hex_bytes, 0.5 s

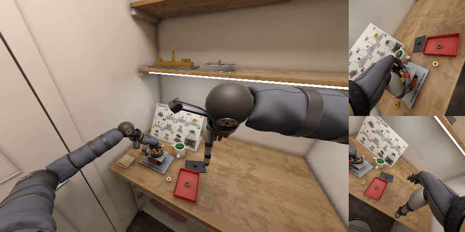R 114 270 283, 0 100 0, 38 0 93, 96, tips 15 -12 123, 21 106 124, 4 106 125, -13 107 122, -28 104 102. L -122 503 477, 0 100 0, -87 0 -49, 5, tips 18 -32 107, 18 -60 108, 6 -45 65, -10 -42 58, -22 -41 52. Base. Camera 653, 0 48 88, 100 0 0

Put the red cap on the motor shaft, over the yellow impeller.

8008008008008008000008008008008008008008008008008008008008008008004D96108767F97FA52BFFF800800800800800800800800800800800800800800800800800800
